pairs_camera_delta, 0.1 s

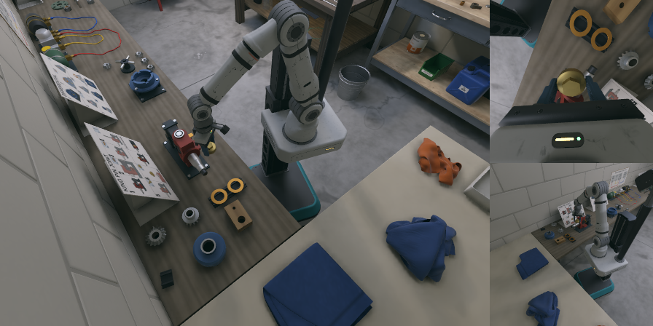R -146 -65 1053, 3 55 84, -29 81 -52, 55. Base. Camera 1059, -2 -55 -84

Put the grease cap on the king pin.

position x=-50 y=-43 z=+12 rotation rx=-0.1 ry=-1.9 rz=-2.9 grip=-11 | base forward=+0 left=+0 turn_left=+0.0
